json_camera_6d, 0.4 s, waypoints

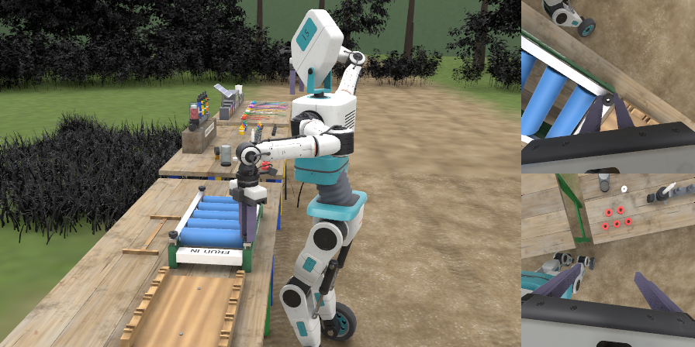R 186 -423 2385, -1 96 29, 41 -26 87, 128. L -41 190 1426, -1 96 29, 61 24 -75, 25. Base. Camera 721, 1 -96 -29
{"right": {"position": [0.186, -0.423, 2.385], "rotation": [-0.913, -0.132, 0.385, 0.407, -0.263, 0.875], "gripper": 0.128}, "left": {"position": [-0.041, 0.190, 1.426], "rotation": [0.789, -0.169, 0.591, 0.614, 0.240, -0.752], "gripper": 0.025}, "base": [0.000, 0.000, 0.000]}

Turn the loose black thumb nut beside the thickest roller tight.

{"right": {"position": [0.186, -0.423, 2.385], "rotation": [-0.913, -0.132, 0.385, 0.407, -0.263, 0.875], "gripper": 0.128}, "left": {"position": [-0.040, 0.190, 1.426], "rotation": [0.782, -0.172, 0.600, 0.624, 0.238, -0.745], "gripper": 0.040}, "base": [0.000, 0.000, 0.000]}
